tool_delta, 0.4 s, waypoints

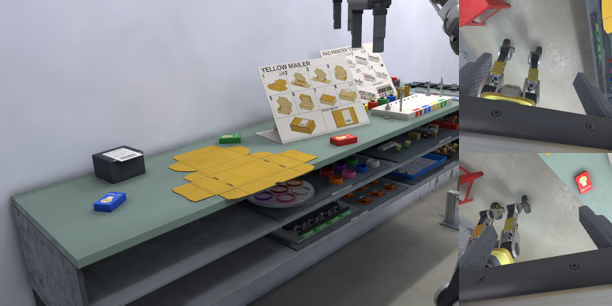R 319 76 1315, 0 100 0, -9 0 100, 110. L 290 100 994, 0 100 0, -10 0 100, 110. Base. Camera 487, -2 31 95, 100 7 0

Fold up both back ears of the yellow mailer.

R500500500 L500500500 B531498451
